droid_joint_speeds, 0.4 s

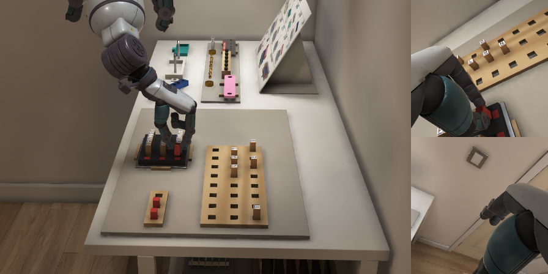R joints 99 50 -64 114 -114 94 -123, 669 -183 522, 0 0 -100, 100 0 0, 119, tips 21 -14 152, 30 130 154, 6 130 155. L joints 96 55 -120 113 29 -62 102, 632 273 71, 0 1 -100, -96 -28 -1, 1, tips 21 -43 153, 24 -73 155, 9 -55 79. Torso joints 552. Camera 984 -1036 768, -19 87 -45, 98 21 -1

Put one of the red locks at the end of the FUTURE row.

[0.00, 0.00, 0.00, 0.00, 0.00, 0.00, 0.00, 0.00, 0.000, 0.000, 0.000, 0.000, 0.000, 0.000, 0.000, 0.000, 0.000, -0.02, 0.00, 0.01, -0.01, 0.00, -0.04, 0.04, 1.00, 0.000, 0.000, 0.000, 0.000, 0.000, 0.000, 0.000, 0.000, 0.000, 0.000]
